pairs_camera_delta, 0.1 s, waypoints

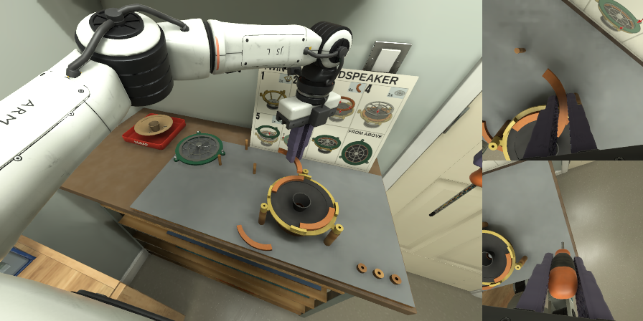R 367 4 256, 0 71 71, 72 49 -49, 29. L 144 -14 498, 0 71 71, 90 -31 32, 14. Base. Head 15 45. Camera 476, 0 -71 -71

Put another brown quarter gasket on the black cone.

R: position x=+0 y=+0 z=+0 grip=-9 | L: position x=+19 y=+20 z=-13 rotation rx=-0.2 ry=-0.1 rz=-0.3 grip=-6 | base forward=+0 left=+0 turn_left=+0.0 | head pan=-0.3 tilt=-0.1
